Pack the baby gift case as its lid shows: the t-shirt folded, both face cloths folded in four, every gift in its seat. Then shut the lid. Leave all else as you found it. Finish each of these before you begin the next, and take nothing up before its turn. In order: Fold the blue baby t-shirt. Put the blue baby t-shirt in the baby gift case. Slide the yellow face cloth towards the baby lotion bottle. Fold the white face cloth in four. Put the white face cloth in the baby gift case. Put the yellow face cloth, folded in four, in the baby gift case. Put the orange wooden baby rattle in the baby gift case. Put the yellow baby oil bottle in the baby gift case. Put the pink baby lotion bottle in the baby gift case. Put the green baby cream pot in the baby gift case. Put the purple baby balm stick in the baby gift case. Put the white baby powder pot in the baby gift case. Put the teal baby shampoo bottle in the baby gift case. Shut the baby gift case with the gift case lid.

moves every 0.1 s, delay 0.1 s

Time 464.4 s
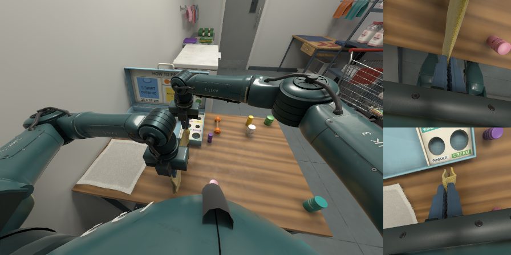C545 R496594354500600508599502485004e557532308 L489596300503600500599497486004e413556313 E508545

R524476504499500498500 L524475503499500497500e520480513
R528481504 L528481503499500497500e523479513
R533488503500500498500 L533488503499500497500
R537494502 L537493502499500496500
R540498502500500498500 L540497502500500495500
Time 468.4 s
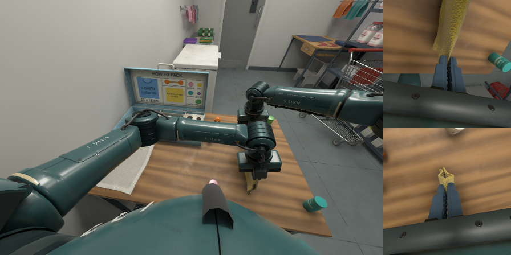C545 R567607356515599505598486485004e603533295 L560608301529595496595470487004e470560316 E508545

R484516502 L485516502501500503500
R484515502 L484516501500500503500
R485516502 L484516502500500503500
R484516503e484505508 L484516503500500503500
R484516503e485507507 L484516502500500503500
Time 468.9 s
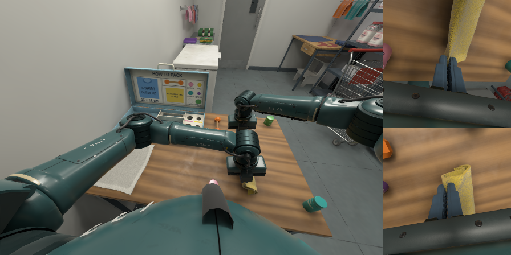C545 R559615357515599505598486485004e597538299 L552617303524597497596475487004e464563316 E508545

R484515502e486509506 L484515502500500503500
R485516502e485509506 L484515502501500503500
R484514503e485508505 L484514502501500503500
R484515501 L483516502500500503500
R483514502 L483515503500500503500
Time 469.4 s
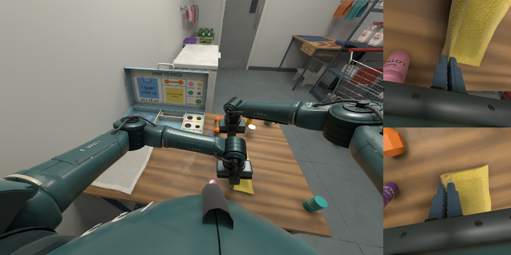C545 R550623358515599505598486485004e589542302 L543625304519598497597481487004e459565316 E508545

R483513503 L484513503501500503500
R484512502 L485511502501500503500
R489508502 L487508501500500503500
R493505501 L492505501
R496502501 L496503501
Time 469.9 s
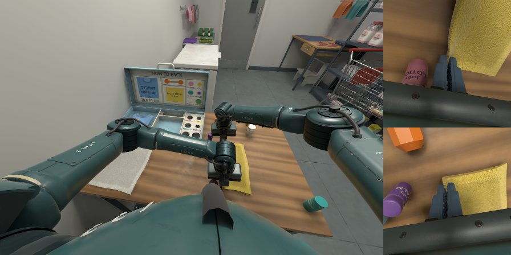C545 R542629359515599505598486485004e581547304 L536631305515599498598485486004e453567316 E508545

hold
R500500500
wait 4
R501500499
hold
hold
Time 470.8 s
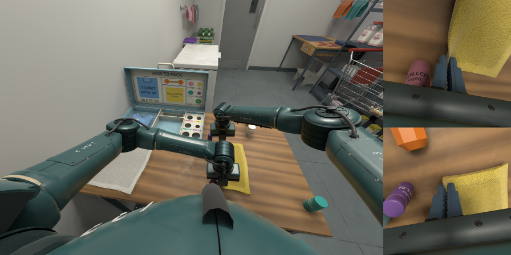C545 R542629359515599505598486485004e580547304 L535631305515599498598485486004e453567316 E508545

hold
R500500502500500502500 L500500501501500503500
R500500504501500504500 L500500503501500505500
R501500505501500506500 L501500505501500506500
R500500505501499507510 L500499505501500507510
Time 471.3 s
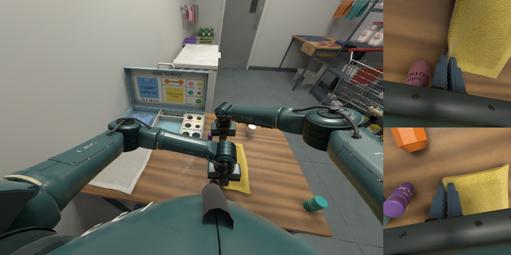C545 R542629360512599505598489485004e581548304 L535631306511599499598489486004e455567316 E508545

R500500504501499506505 L499499504501500506505
R498500502501500504508 L499500502500500503504
R498500501 L498500502500500502500
R498499502500500502507 L498499501500500502510
R499497502 L499496501
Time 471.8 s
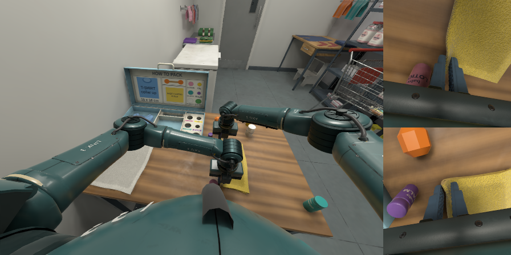C545 R541629362503600507599498486014e584549303 L535631307503600499599497486008e459565317 E508545

R499493501 L499493501501500501500
R499488501 L499488501
R499485501 L500485500
R499482500500500501500 L500482500
R499480500500500501503 L499480500499500500503
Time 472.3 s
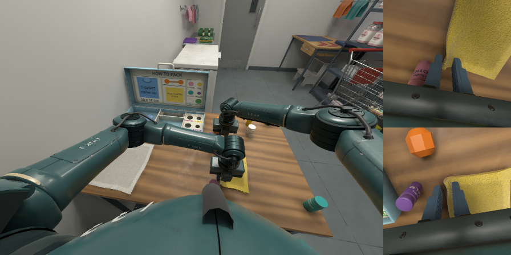C545 R541624362502600507599499486017e585546303 L534626308501600500599499486018e459562318 E508545

R500477500 L499477500
R499473501500500500504 L500474500500500499500
R500471501 L500472500
R500472500 L500472500500500499503
R500478500 L500477500
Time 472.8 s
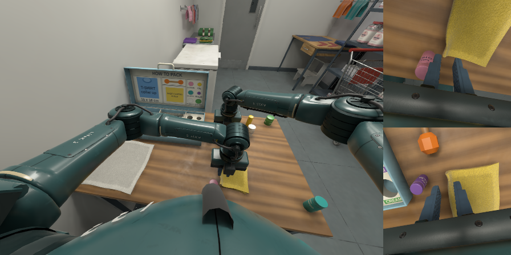C545 R541611362501600507599500486023e588539303 L534613308502600500599498486021e458557320 E508545

R499485500 L500485500
R500492500 L500492500
hold
hold
hold
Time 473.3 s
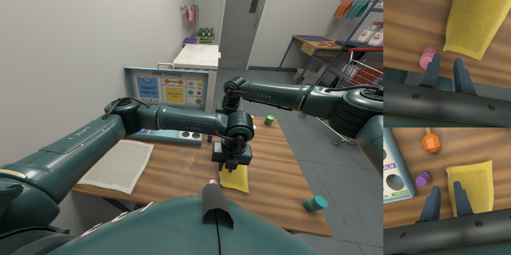C545 R541604362501600507599500486023e588536302 L534606308503600500599497486024e458553321 E508545

hold
R500500500 L496500501500503500503
R501499500500500500503 L491499503499506501509
R503497501501500501500 L483498506499509502500
R504496501 L476497508500513503509
R505495501501500501500 L470497509500516504500
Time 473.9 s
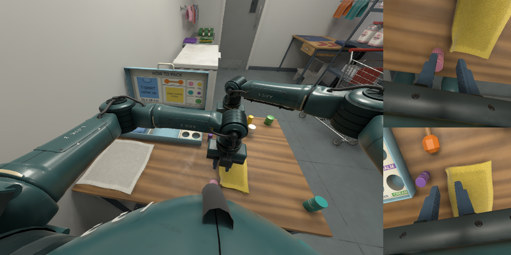C545 R541603362500600508599501486026e589536302 L529605309501600499597499476037e454552321 E508545

R504494500501500501500 L466496509499518504508
R505494500 L466496510499519504500
R506494501501500501503 L466496510499519504509
R506494501 L465496511499519504500
R505494501501500501500 L465496511499519505508
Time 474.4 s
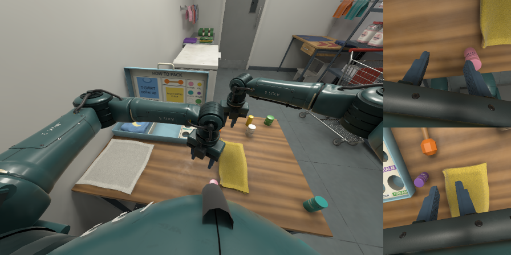C545 R544600363499600509599503486029e592534301 L511603315494600499583505445058e440548322 E508545

R505494500501501502500 L465496510499519505500
R505494500 L466497510499518505508
R504495500501500501500 L466500509498518505500e475490495
R503496501501500501504 L465503508498518506506
L464507507497517507500
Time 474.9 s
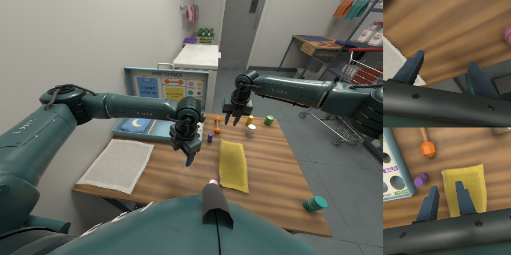C545 R547598363496599511599505486029e596533299 L492602320485599500559509419078e426544320 E508545

R500498500500500501505 L464510507496517509507
R500498500 L464511507495517509500
R500498500501500500500 L464511506495516509506
R500498500501500500500 L463511506496516509500
R500498500501500501503 L464511506496517509507
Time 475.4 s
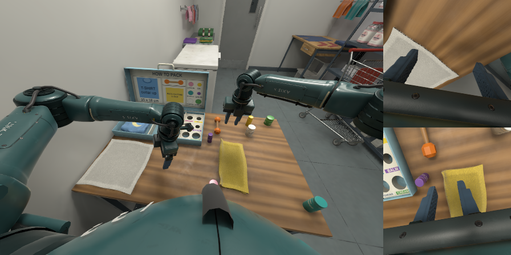C545 R547597363495599512599507486034e597533299 L472608324470595500529509405093e416543317 E508545

R500498500 L464511507495517509500
R500498500 L464511507495516509506
R500498500500500501500 L465512507496516509500
R500498500500500501503 L468512506496515508503
L473514505497512507500
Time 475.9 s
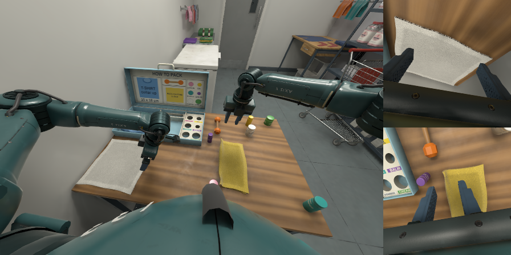C545 R547595363494599513599508486040e598532298 L453614327455589504498503400110e408543312 E508545

R500499500 L478517504498509505500
R500499501501500500500 L485520503499506503500
L490521502
R500500500 L495521501
L496518500500500500500
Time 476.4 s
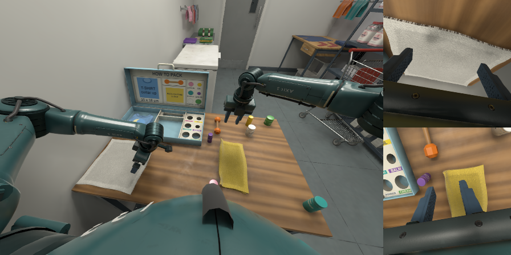C545 R547595363493599514599509486040e598532298 L444624329450586507486500401110e404545310 E508545

L498514500
L499509500
L499504500
hold
hold
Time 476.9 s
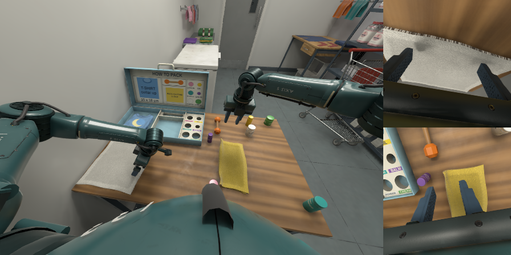C545 R547595363493599514599509486040e598532298 L443630329450587507486500401110e405548310 E508545

hold
L500501500
L500502500
L501503500
L501504500
L500505500
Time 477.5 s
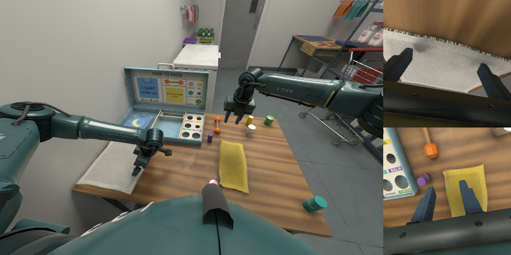C545 R547595363493599514599509486040e598532298 L443631329450587507486500401110e405549310 E508545

L500505500
L500505500
L500505500e503499502
L500505500
L500504500
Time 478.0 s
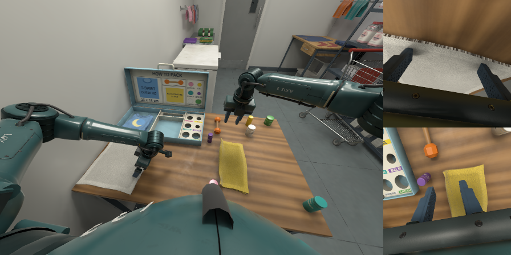C545 R547595363493599514599509486040e598532298 L443633329450586507486500401109e406550310 E508545

L500500500
hold
hold
hold
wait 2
L502501500
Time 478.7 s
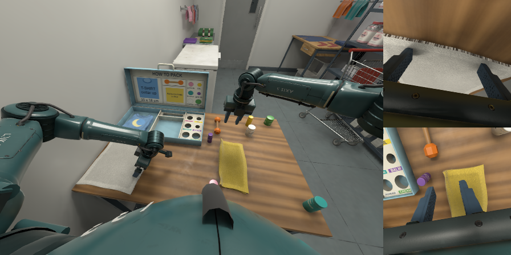C545 R547595363493599514599509486040e598532298 L443633329450587507486500401109e406549310 E508545

L506501500499500499500
L512501499
L517501497499500498500
L523502496499500497500
L528502496499500496500
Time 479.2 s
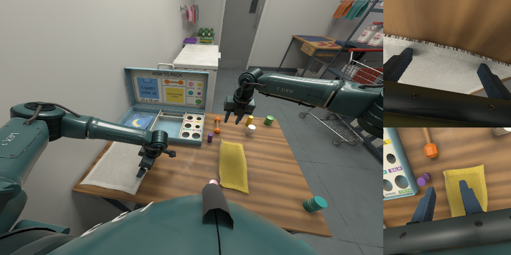C545 R547595363493599514599509486040e598532298 L449633329452588506486499401109e409550312 E508545

L531502496499500495500
L532502495499500495500
L533502495499500494500
L534502495498500493500
L534502495498500492500
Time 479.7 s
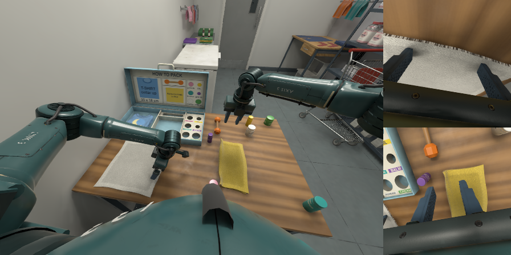C545 R547595363493599514599509486040e598532298 L465633326460591505486499401109e417553315 E508545

L534502495499500492500
L535502494499500492500
L535502494498500491500
L534503494498500491500
L534503495499500492500
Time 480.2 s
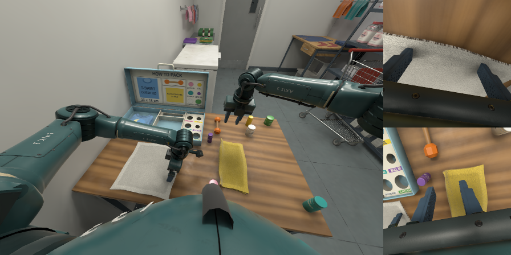C545 R547595363493599514599509486040e598532298 L483634324473596503486499401109e425556317 E508545

L533502495499500493500
L533502495498500492500
L533503495498500492500
L532503495499500493500
L528502496499501494500
